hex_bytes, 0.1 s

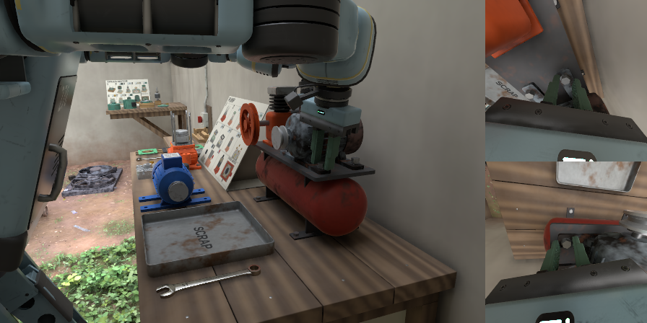R 160 188 691, -5 98 17, -58 -17 79, 25. L 183 186 879, 5 99 -16, 94 -10 -32, 25. Base. Camera 378, -1 26 97, 100 2 0

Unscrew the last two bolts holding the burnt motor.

8008008007FC802838C4C8037FD7FC7FB800838C57800800800
